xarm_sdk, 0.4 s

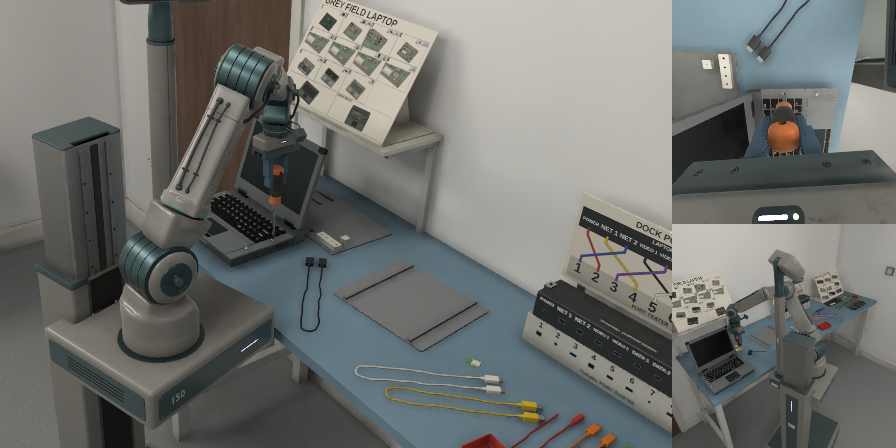R -62 492 202, 3 -2 -100, -16 -99 1, 31. Base. Camera 963 -824 1013, -47 74 -48, 82 57 8
arm.set_servo_cartesian([-62.3, 492.3, 201.8, 179.3, -2.1, -9.5])
arm.set_gripper_position(243)
base.move(0.0, 0.0, 0.0)

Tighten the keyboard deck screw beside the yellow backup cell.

arm.set_servo_cartesian([-58.6, 496.2, 198.6, 179.6, -1.8, -64.6])
arm.set_gripper_position(168)
